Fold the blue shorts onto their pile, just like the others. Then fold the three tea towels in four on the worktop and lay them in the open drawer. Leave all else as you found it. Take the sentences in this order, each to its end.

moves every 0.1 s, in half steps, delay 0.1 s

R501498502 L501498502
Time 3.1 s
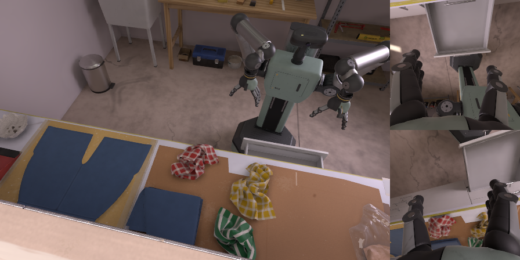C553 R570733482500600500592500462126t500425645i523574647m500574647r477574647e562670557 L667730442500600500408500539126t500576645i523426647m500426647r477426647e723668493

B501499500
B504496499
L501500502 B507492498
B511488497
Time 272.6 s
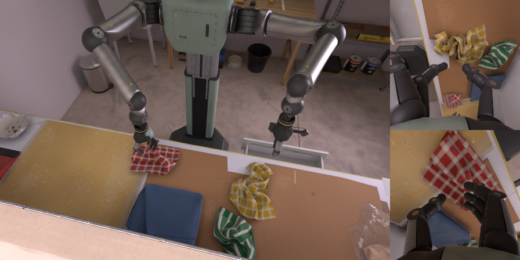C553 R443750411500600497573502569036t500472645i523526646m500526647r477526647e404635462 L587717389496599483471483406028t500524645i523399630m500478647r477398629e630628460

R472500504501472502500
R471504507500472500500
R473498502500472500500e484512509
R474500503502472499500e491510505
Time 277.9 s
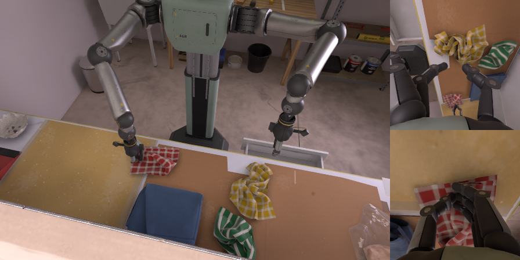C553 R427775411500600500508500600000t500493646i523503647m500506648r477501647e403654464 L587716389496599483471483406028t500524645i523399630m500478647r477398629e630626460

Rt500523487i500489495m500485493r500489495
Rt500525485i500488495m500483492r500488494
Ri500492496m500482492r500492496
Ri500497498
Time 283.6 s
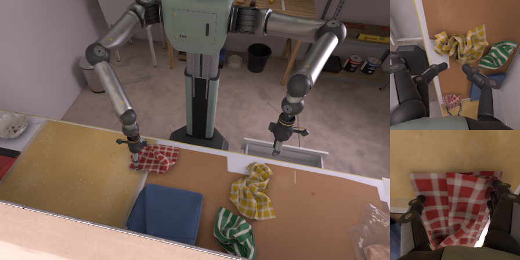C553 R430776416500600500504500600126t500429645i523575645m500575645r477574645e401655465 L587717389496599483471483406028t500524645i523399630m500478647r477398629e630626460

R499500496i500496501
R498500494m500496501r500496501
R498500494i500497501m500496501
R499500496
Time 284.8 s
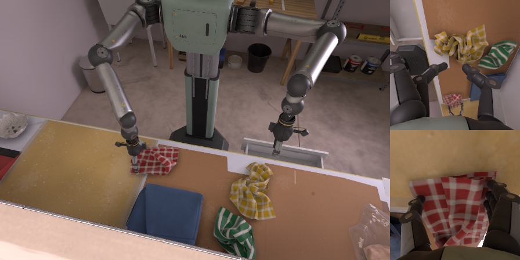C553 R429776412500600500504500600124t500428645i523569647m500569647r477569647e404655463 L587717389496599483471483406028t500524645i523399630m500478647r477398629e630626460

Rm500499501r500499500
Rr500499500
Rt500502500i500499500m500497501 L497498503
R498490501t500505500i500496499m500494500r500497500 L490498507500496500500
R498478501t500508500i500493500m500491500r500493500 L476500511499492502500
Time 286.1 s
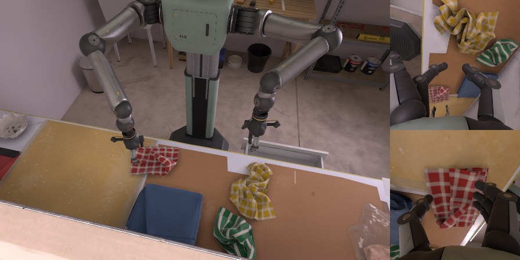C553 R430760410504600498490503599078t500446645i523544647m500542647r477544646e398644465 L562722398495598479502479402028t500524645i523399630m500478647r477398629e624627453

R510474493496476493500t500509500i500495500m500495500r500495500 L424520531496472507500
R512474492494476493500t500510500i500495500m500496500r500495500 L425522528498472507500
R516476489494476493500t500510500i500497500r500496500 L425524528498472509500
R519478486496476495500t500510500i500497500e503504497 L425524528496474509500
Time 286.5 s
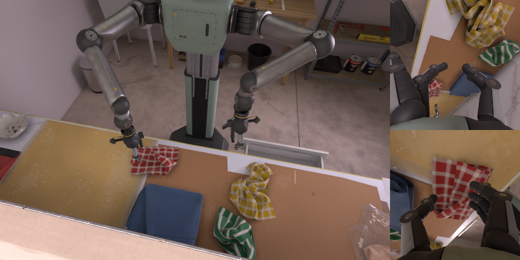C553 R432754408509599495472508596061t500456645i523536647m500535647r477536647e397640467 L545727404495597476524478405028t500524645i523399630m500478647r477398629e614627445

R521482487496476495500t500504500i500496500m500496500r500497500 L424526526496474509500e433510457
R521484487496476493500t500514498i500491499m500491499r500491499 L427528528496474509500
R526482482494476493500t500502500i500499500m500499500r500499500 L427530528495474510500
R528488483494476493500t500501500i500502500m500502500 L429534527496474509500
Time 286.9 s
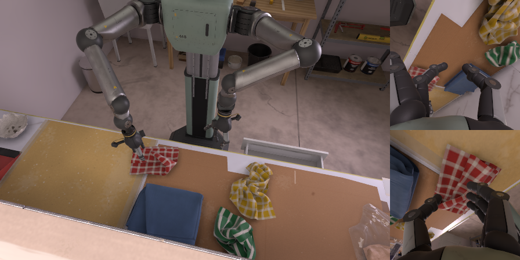C553 R437751404515599494455512589045t500466645i523529646m500529646r477530646e397639466 L528734409493596472544478413028t500524645i523399630m500478647r477398629e601630436

R530486483496476493500 L428534525496474509500
R532488480496476495500t500499500r500502500 L430536525495476510500
R533490478494476495500 L432538524495476510500
R534494480494478493500m500501500 L436536523496476509500e422534481
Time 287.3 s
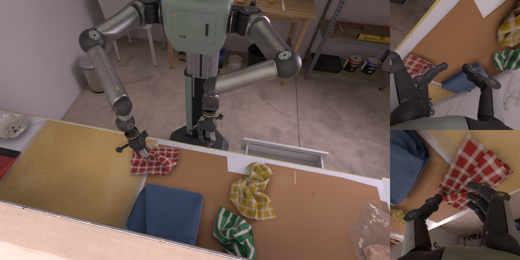C553 R444748399520598494440517578049t500466645i523533646m500532646r477532646e401638464 L512742414492594468561479424028t500524645i523399630m500478647r477398629e584637428

R530496483496482495500 L445532520496480507500e430530489
R525496486497484497500 L455526517496484507500e448530494
R520496490497488497500 L469520513497488505500e460522497
R515498494499492498500 L480514510499492502500
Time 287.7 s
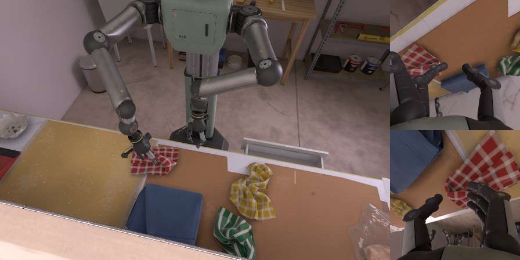C553 R450747395524597494431522569049t500466645i523533646m500533646r477533646e406638461 L501749418492593464573481434028t500524645i523399630m500478647r477398629e569644426

R510498497499496498500 L489506505
hold
R501500504
hold
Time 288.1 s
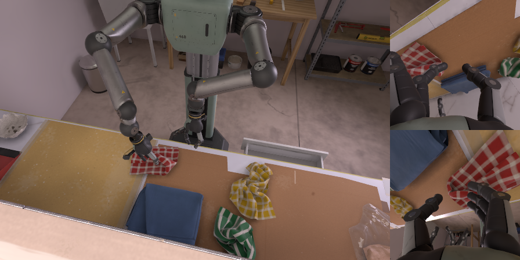C553 R452747394526596495429523567050t500466645i523533646m500533646r477533646e408639460 L499750419492593464575481436028t500524645i523399630m500478647r477398629e565646425

hold
hold
L502498501
R502498501 L504498501
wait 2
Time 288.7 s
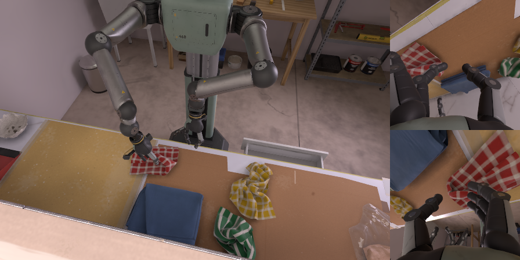C553 R452748394526596495429523567050t500466645i523533646m500533646r477533646e408639460 L499750419492593464574481436028t500524645i523399630m500478647r477398629e566646425

hold
Rt500498501i500504501m500502501r500504501
Rt500488503i500517502m500512503r500518502
Rt500477504i500540499m500527503r500541499
Rt500466500i500555489m500531500r500554490
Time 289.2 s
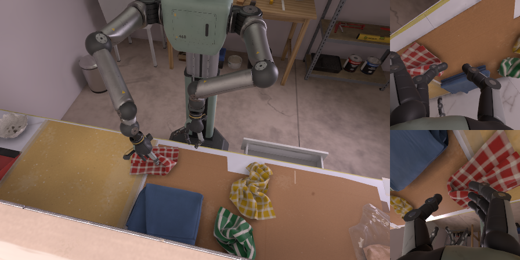C553 R452748394526596495429523567056t500463646i523538648m500536648r477538648e408639460 L499750418492593464574481436028t500524645i523399630m500478647r477398629e566645425

Rt500471498i500550482m500529497r500548483
Ri500527487r500524488
Rt500489498i500515489r500513491
Rt500492498i500507494r500509493
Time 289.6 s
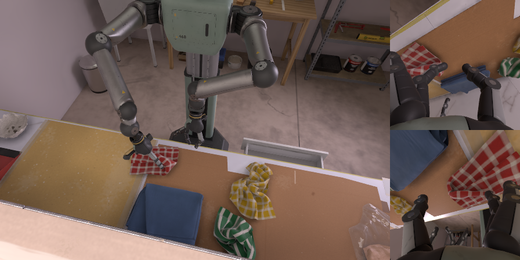C553 R452748394526596495429523567122t500431647i523595635m500571648r477594636e408639460 L499750418492593464574481436028t500524645i523399630m500478647r477398629e566646425

Rt500496498
Rt500502499m500497500
R505498503501500502500t500507500m500493500
R509498502501498504500t500509500m500491500
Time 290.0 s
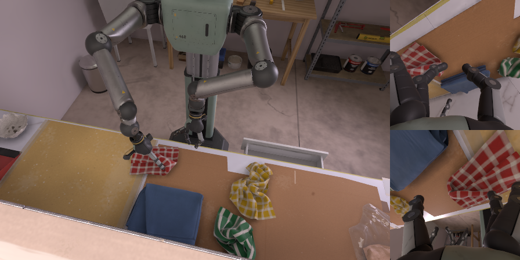C553 R452748394526597495429522567126t500427645i523602629m500571647r477602630e408639460 L499750419492593464574481436028t500524645i523399630m500478647r477398629e566646425

R512498499499498504500t500510499m500490499
R515498500499498504500t500509499m500490499
R516498499500496506500t500508499m500490499
R518500499500496508500t500506500m500490500
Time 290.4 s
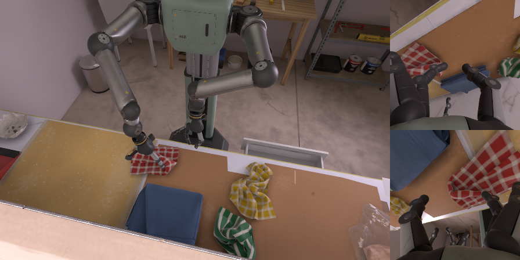C553 R454748394523597495428520566105t500437645i523602629m500560647r477602630e411639459 L499750418492593464574481436028t500524645i523399630m500478647r477398629e566646425

R518500499502496508500t500506500m500489500
R518500499502496508500t500507500m500488500
R518502499500496508500t500508500m500488500
R518502499500496508500t500508500m500488500
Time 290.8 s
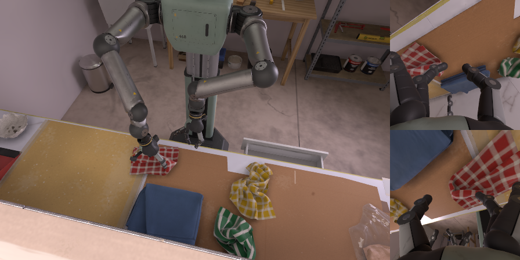C553 R458748393518598497425515564085t500444645i523602629m500547646r477602630e418638456 L499750418492593464574481436028t500524645i523399630m500478647r477398629e566646425

R517502501500496508500t500509500m500489501
R516502499500496508500t500509499m500488500e533518490
R515504500500496508500t500509500m500488500e531522491
R515506502502496506500t500509500m500489500e533516492
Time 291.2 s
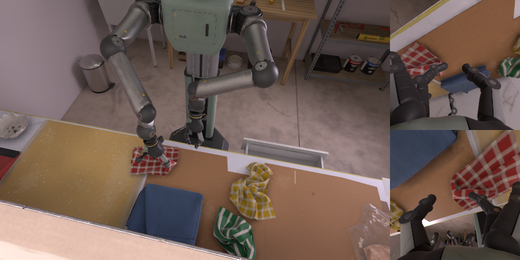C553 R462749392511599498422510562063t500453645i523602629m500533647r477602630e424640454 L499750419492593464574481436028t500524645i523399630m500478647r477398629e566645425

R513504500500496506500t500509500m500495500e533508492
R513506502500496508500t500511500m500496500e537508491
R513506502500496508500t500512500e538510493
R513504500500496508500t500512500e535516492
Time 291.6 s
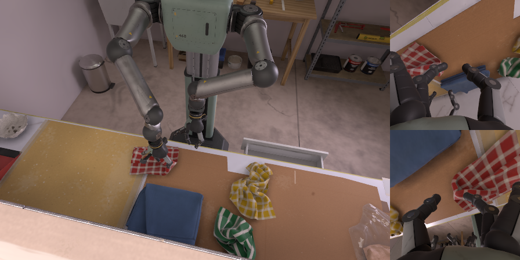C553 R465751392506600499420506559043t500463645i523602629m500524647r477602630e430641452 L499750418492593464574481436028t500524645i523399630m500478647r477398629e566645425

R511504501500496508500t500502499m500495499e534518494
R512510505502496506500t500509497i500497503m500484495r500498502e532520497
R509510504501498504500t500503500i500501500m500501500r500500499e528520496
R507516504t500504500m500505501e521524500
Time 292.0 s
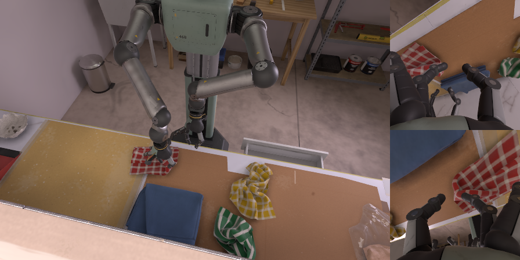C553 R467753392501600500418501557028t500472644i523602630m500517645r477602630e436644451 L499750418492593464574481436028t500524645i523399630m500478647r477398629e566645425

R506520507t500502501r500502498e515524500
R504518507r500502498
R505518509
R504512505
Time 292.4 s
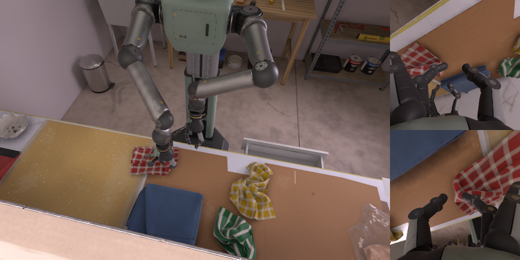C553 R469757392500600500418500557028t500476645i523601630m500522646r477599632e439648451 L499750418492593464574481436028t500524645i523399630m500478647r477398629e566646425

R501508504
R501504504r500503498
hold
Rr500504496
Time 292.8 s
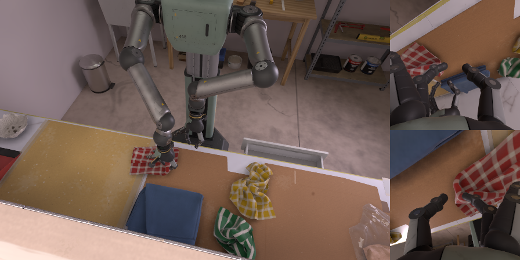C553 R470759393500600500418500557028t500476645i523601630m500522646r477599633e439649451 L499750418492593464574481436028t500524645i523399630m500478647r477398629e566645425

hold
Rr500502498
R499502504
R497508505500498500500
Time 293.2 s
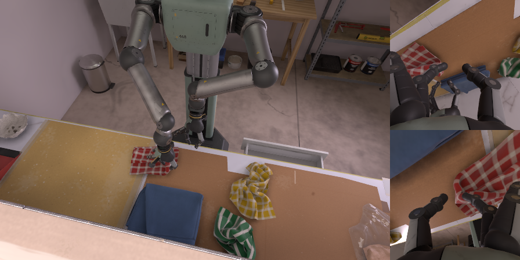C553 R470759393500600500418500557028t500476645i523601630m500522646r477602629e439649451 L499750418492593464574481436028t500524645i523399630m500478647r477398629e566645425

R495516504500494500500
R494524502500494500500e512532505
R493528504500494500500e511536503
R493528504500494500500e512532505
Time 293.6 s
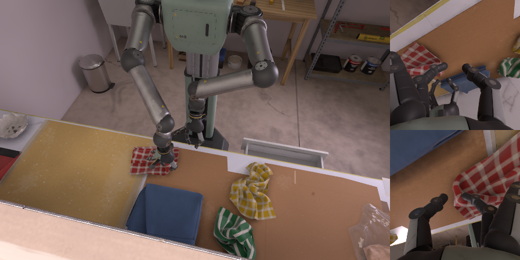C553 R469764393500600501416500554028t500476645i523601630m500522646r477603629e440654452 L499750418492593464574481436028t500524645i523399630m500478647r477398629e566645425

R493528504498492501500
R495528504498492501500
R495524504500494500500
R495518504500496500500e514530506
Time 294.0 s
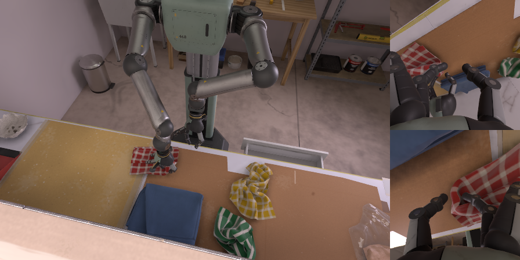C553 R468770393500600500413500549028t500476645i523601630m500522646r477603629e441658452 L499750418492593464574481436028t500524645i523399630m500478647r477398629e566646425

R497510503e508524506
hold
hold
hold
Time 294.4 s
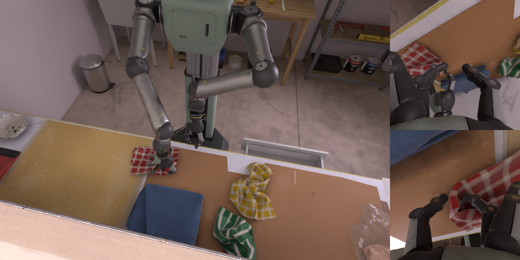C553 R467773393500600500412500548028t500476645i523601630m500522646r477603629e442662453 L499750418492593464574481436028t500524645i523399630m500478647r477398629e566646425

R499498504
hold
hold
R497498505
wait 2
R499498504
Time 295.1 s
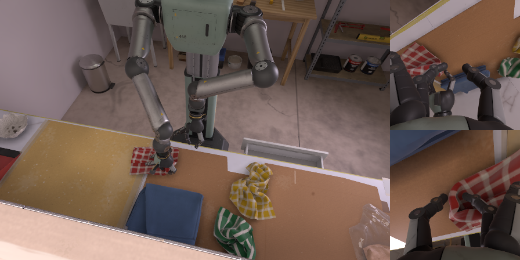C553 R467773393500600500412500548028t500476645i523601630m500522646r477603629e442662453 L499750418492593464574481436028t500524645i523399630m500478647r477398629e566645425

hold
Rt500501500m500499500
Rt500504500m500496500
hold
Rt500504500m500496500
Rt500504500m500496500
Rt500504500m500496500
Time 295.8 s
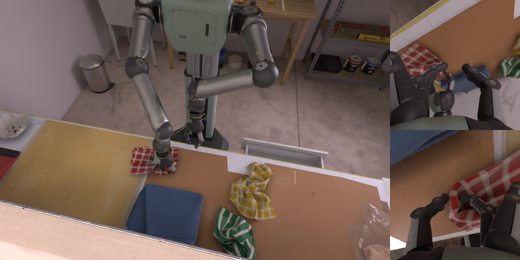C553 R467773393500600500412500548021t500480645i523601630m500519646r477603629e442662453 L499750418492593464574481436028t500524645i523399630m500478647r477398629e566645425

Rt500504500m500496500
Rt500504500m500496500
Rt500504500m500496500
Rt500504500m500495500
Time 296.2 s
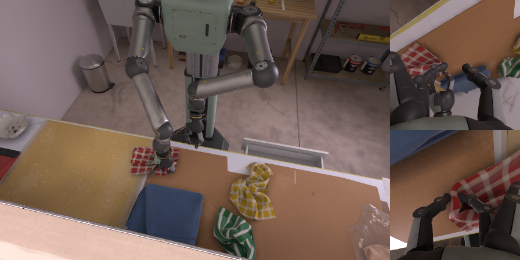C553 R467773393500600500412500548013t500484645i523601630m500514646r477603629e442662453 L499750418492593464574481436028t500524645i523399630m500478647r477398629e566645425

Rt500505500m500495500
Rt500505500m500494500
Rt500505500m500494500
Rt500505500m500494500
